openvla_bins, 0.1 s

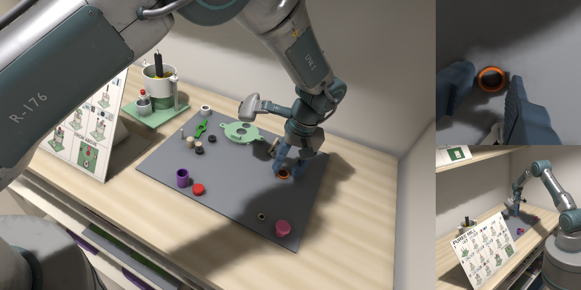R 166 60 700, -18 70 69, -96 -28 4, 37. Base. Camera 546, 6 -73 -68

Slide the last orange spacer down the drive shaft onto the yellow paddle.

128 128 128 128 128 128 105 128 128 128
